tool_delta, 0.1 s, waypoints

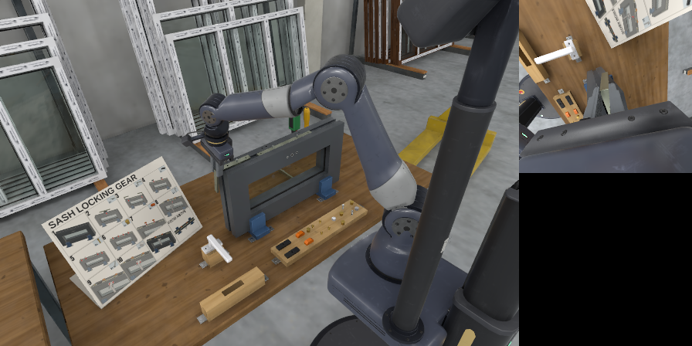R -165 593 875, -12 98 17, -58 -21 79, 15. Base. Camera 1629, -3 57 82, 100 6 0

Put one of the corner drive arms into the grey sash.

R500496500501500501485 B500500500
